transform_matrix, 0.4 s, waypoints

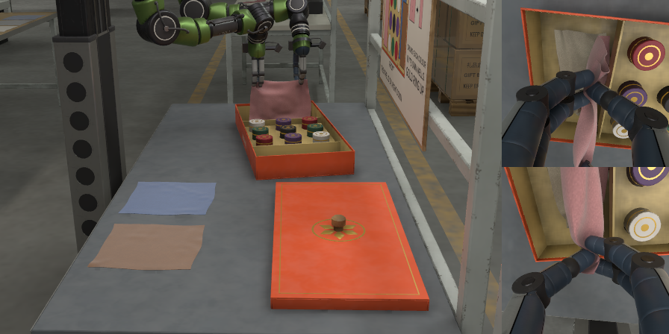R 412 137 972, -1 5 -100, 24 -97 -5, 0, tips 0 0 143, 12 8 147, -12 13 143. L 557 178 973, -1 5 -100, 24 -97 -5, 0, tips 0 9 145, 12 0 146, -12 -1 147. Base. Camera 672 -2089 1480, -12 93 -34, 99 12 -2
right matrix: 0.971 0.239 -0.012 0.412 0.239 -0.970 0.047 0.137 0.000 -0.049 -0.999 0.972; gripper: 0.000; thumb: 0.000 0.000 0.143; index: 0.012 0.008 0.147; middle: -0.012 0.013 0.143
left matrix: 0.972 0.236 -0.012 0.557 0.237 -0.970 0.050 0.178 0.000 -0.051 -0.999 0.973; gripper: 0.000; thumb: 0.000 0.009 0.145; index: 0.012 0.000 0.146; middle: -0.012 -0.001 0.147
base: 0.000 0.000 0.000

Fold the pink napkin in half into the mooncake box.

right matrix: 0.971 0.237 -0.029 0.407 0.239 -0.962 0.132 0.157 0.003 -0.135 -0.991 0.950; thumb: 0.000 0.019 0.130; index: 0.012 -0.015 0.136; middle: -0.012 0.005 0.140
left matrix: 0.972 0.235 -0.027 0.553 0.236 -0.962 0.136 0.195 0.006 -0.139 -0.990 0.951; thumb: 0.000 -0.016 0.131; index: 0.012 0.019 0.135; middle: -0.012 0.019 0.135
